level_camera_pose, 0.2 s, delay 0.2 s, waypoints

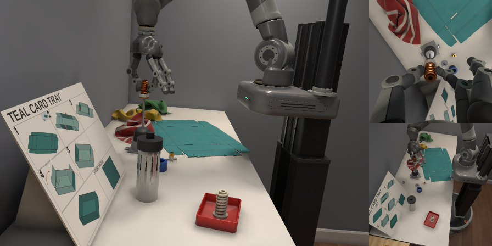R -131 163 1172, 1 100 1, 88 -1 -48, 23, tips 0 -25 175, 30 95 176, 0 21 178, -30 108 170. Camera 405, 2 24 97, 100 -8 0
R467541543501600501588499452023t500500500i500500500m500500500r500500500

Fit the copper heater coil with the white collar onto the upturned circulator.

R467543543501600501588499452009t500511496m500484494
